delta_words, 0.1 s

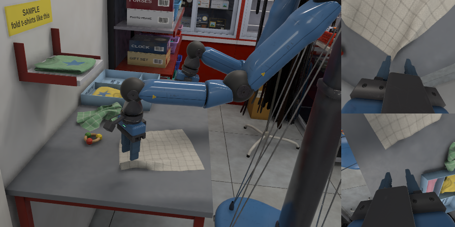R 76 509 1205, -20 98 0, -98 -20 -1, 40. L -96 551 837, -3 100 4, 62 5 -79, 40. Base. Camera 1443, 3 43 90, 100 -7 0

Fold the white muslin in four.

R down 7 near 8 ccw 2 tipright 1 L right 15 up 5 near 1 ccw 5 B500500500
